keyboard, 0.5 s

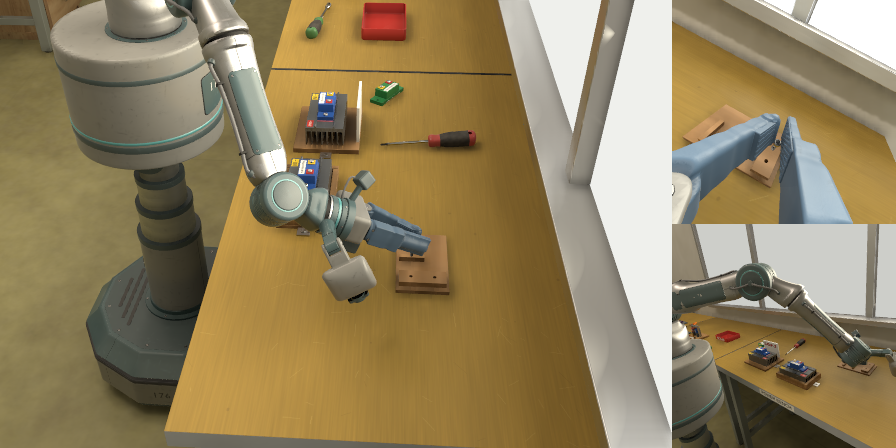R 129 797 960, 89 44 10, 16 -9 -98, 7. Base. Camera 1666, -1 62 79, 100 1 0

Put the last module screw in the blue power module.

> a62 r56 w103 k4 q22 j5 x2
